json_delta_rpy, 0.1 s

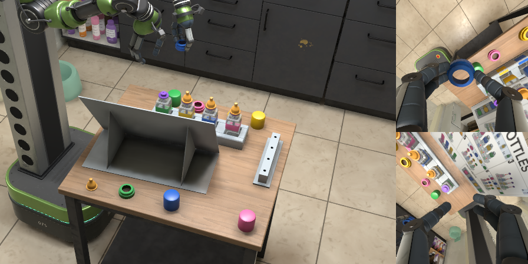R 524 -160 340, 0 0 -100, -43 -90 0, 39, tips 0 -28 145, 12 28 147, -12 27 147. L 504 138 201, 0 0 -100, 81 -59 0, 41, tips 0 29 145, 12 -29 146, -12 -30 146. Base. Camera 1202 -1381 1299, -28 68 -68, 91 41 4

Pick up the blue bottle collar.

{"left": {"grip": 0.21}, "base": {"forward": 3.5, "left": -9.8, "turn_left": 1.9}}
